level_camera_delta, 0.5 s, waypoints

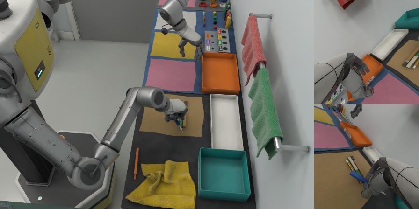R 69 983 744, 0 100 1, 93 0 38, 0, tips 18 40 122, 19 64 123, 7 48 70, -11 45 62. L 148 884 1029, 0 100 0, -94 0 35, 44, tips 14 -20 134, 25 -81 135, 6 -81 135, -11 -82 131. Base. Camera 1036, 0 77 64, 100 0 0

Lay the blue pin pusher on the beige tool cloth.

R519503544499540499501t501505499i501495498m500500501r500499501 L500500500500500500501t500500500i500500500m500500500r500501500 B500500500
